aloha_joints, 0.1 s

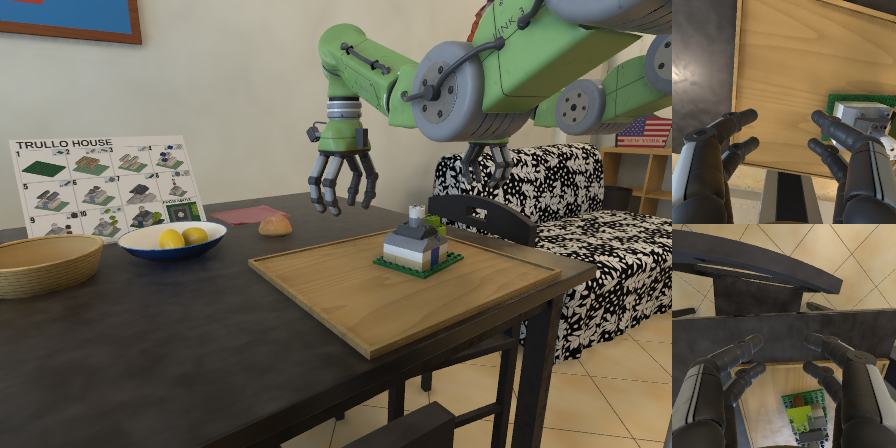R joints 20 -13 70 55 121 146 -77, 477 -338 151, 0 0 -100, -100 2 0, 45, tips 18 -30 146, 18 30 147, -18 30 146, -18 -30 147. L joints -9 -36 85 63 122 145 -128, 428 144 157, 0 0 -100, 19 -98 0, 60, tips 19 38 147, 18 -38 147, -18 -38 146, -18 37 146. Torso joints 702. Base. Camera -137 541 303, 80 -54 -26, -56 -83 -1
[-0.152, -0.625, 1.485, 1.092, 2.129, 2.537, -2.237, 0.47, 0.019, 0.038, 0.147, 0.018, -0.038, 0.147, -0.018, -0.038, 0.146, -0.018, 0.037, 0.146, 0.343, -0.222, 1.220, 0.951, 2.120, 2.550, -1.347, 0.35, 0.018, -0.030, 0.146, 0.018, 0.030, 0.147, -0.018, 0.030, 0.146, -0.018, -0.030, 0.147, 0.702, 0.000, 0.000, 0.000]

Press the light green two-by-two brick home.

done
